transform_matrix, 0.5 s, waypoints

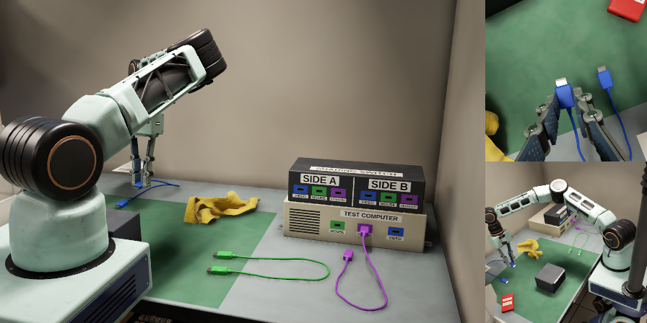R 561 183 909, -14 2 -99, 13 99 0, 21. Base. Camera -460 -438 1282, 91 30 -27, 31 -95 -1
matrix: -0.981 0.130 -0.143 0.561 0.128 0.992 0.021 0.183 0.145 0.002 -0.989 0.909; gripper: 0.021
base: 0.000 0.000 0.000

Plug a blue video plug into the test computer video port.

matrix: -0.835 0.536 -0.124 0.526 0.530 0.844 0.080 0.168 0.148 0.001 -0.989 1.076; gripper: 0.000
